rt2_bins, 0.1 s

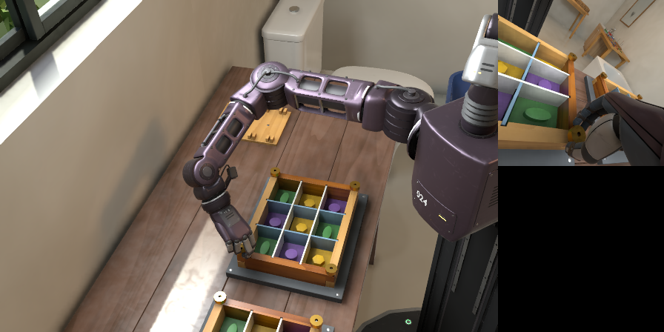R 448 -223 76, 0 0 -100, -26 97 0, 22, tips 13 22 105, 20 57 105, 6 57 105, -8 34 56, -18 33 50. Base. Camera 737 564 1076, -28 -69 -67, -89 44 -7

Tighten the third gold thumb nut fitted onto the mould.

0 128 128 128 128 128 102 239 128 129 128 128 125 128 128 132 128 128 128 128 128 128 128 128 128 128
